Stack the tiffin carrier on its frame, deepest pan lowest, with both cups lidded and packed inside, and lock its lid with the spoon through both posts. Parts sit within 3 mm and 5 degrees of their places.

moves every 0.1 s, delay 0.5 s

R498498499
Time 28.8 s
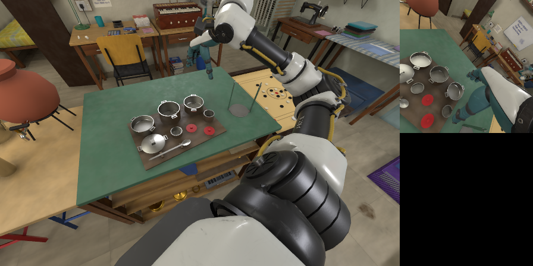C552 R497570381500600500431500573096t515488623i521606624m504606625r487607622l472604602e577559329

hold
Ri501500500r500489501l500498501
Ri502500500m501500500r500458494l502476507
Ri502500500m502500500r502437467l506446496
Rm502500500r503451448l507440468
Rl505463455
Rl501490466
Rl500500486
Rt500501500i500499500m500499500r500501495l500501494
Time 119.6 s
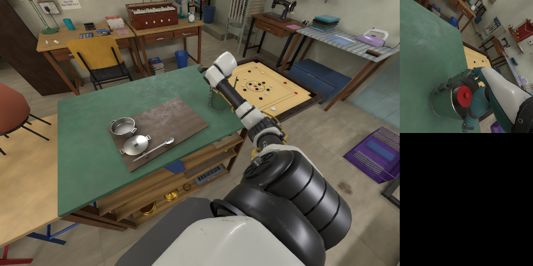C552 R527618420513599503508496600096t492480614i523608622m504609622r486605619l469624585e554597326

R498491497501499500500t503501501l500500501
R493478495501496500500t502501500l501497503
R485472491501491500500l501496505
R475477487500486500500
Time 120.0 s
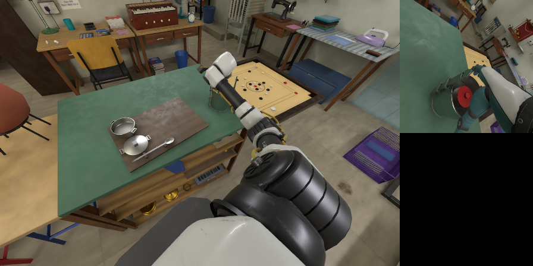C552 R527618420513599502508497600096t511467610i521624612m504624613r487625610l469625583e554597326

R467490483500481499500i500499500
R463498482500479499500
R462502481500478499500
R462503481500478500500
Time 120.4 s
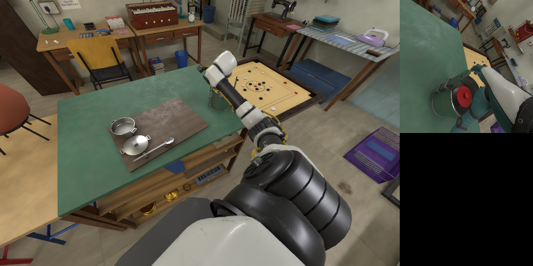C552 R526613419513599504505496600096t515468611i521625611m504625613r488626609l470623586e555595327

R462504480500478500500
R462504480500478500500
R462503481500479500500
R461503481501478500500
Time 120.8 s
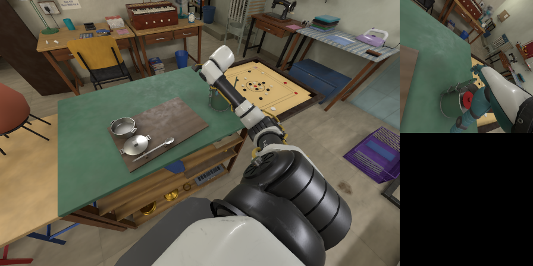C552 R514610414513599507480496598096t515469612i521624611m504625613r488626609l470621588e554598326

R462503481501478500500
R462503481500478499500
R462503481500478499500
R462503481500479500500
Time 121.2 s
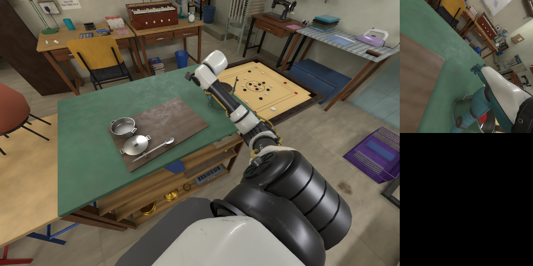C552 R499612407511599510453496588096t515469612i521624611m504625613r488626609l470621588e549603324

R462504481500479500500
R462503481500478500500
R462503481500478500500
R463503480501478500500
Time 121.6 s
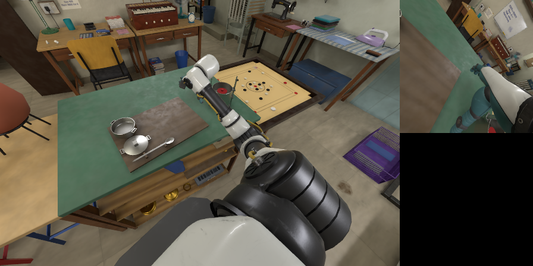C552 R484614400508599514429496571096t515469612i521624611m504625613r488626609l470621588e539607322

R463503480501478500500
R463504481501478499500
R462503482500479499500
R462503481500479499500
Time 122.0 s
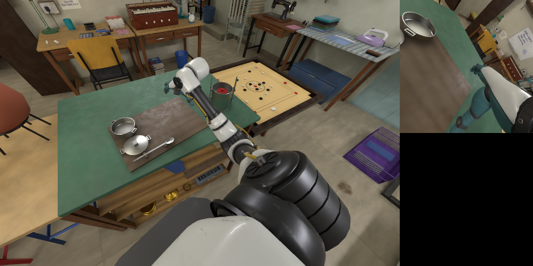C552 R470616393505599516412497547096t515469612i521624611m504625613r488626609l470621588e528611321

R462503481500478500500
R463503481500478500500
R463503481500478500500
R462503481501479500500
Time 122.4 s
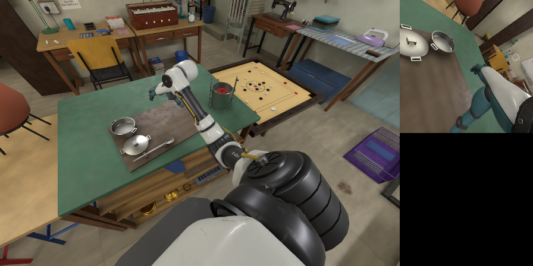C552 R455618387501598518402497520096t515469612i521624611m504625613r488626609l470621588e514611319

R462503481501479499500
R462503481501478499500
R463503481500478499500
R463503481500478500500
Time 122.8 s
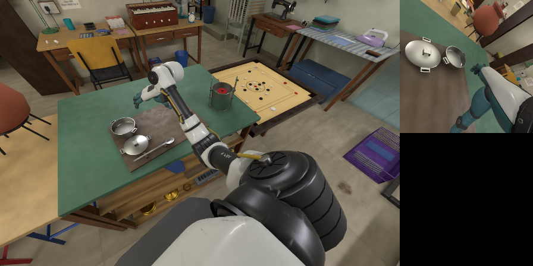C552 R441620380496599517400498491096t515469612i521624611m504625613r488626609l470621588e501609317

R464503481500479500500
R465503482501480500500
R470502485501483500500
R478501489501487500500
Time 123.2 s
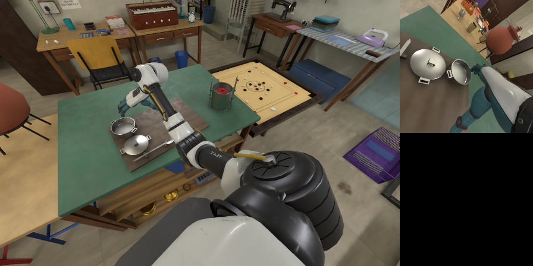C552 R426622373493598516407499463096t515469612i521624611m504625613r488626609l470621588e488603316

R487499493500492500500
R495499496
hold
hold
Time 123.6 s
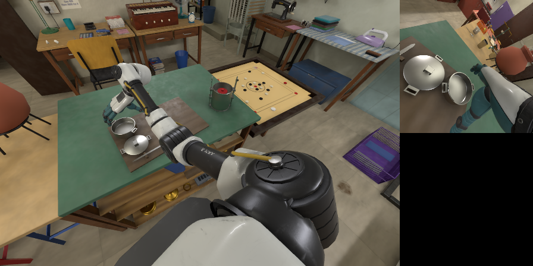C552 R412624366489598514421500439096t515469612i521624611m504625613r488626609l470621588e477594315

hold
hold
hold
hold
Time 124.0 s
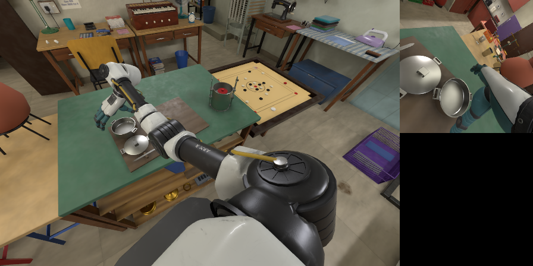C552 R408625364488598513427500431096t515469612i521624611m504625613r488626609l470621588e475590315

hold
R500511498
R500524498
R501530498
R500524499
R501516499
R500508499
hold
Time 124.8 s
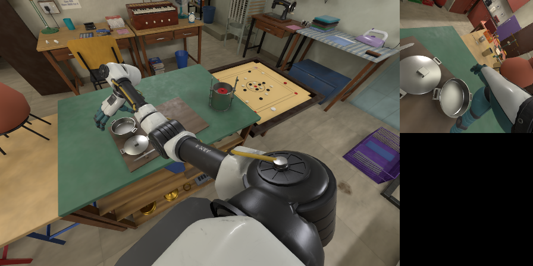C552 R408628364488598512427500431096t515469612i521624611m504625613r488626609l470621588e475591315

R500499498
hold
hold
hold
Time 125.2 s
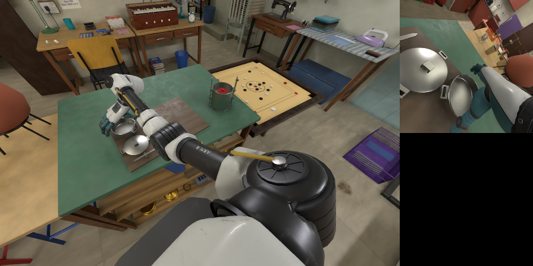C552 R408637364488599512427500431096t515469612i521624611m504625613r488626609l470621588e476592314

Rt489505504i501496504m500496505r499496504
Rt491515509i501492505m500492505r499488506
Rt489520508i502489505m499489504r498488506
Rt491520506i501488505m500488504r499488505
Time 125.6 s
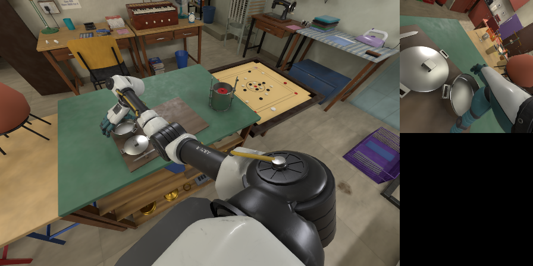C552 R408637364488598513427500431096t515469612i521624611m504625613r488626609l470621588e476593314

Rt493522504i500489504m500490503r500488504
Rt493516502i499490504m500490503r500488503
R500499499t493513500i499488503m500489502r500488503
Rt495511500i499488503r500488503
Rt495510499i499488503r501488502
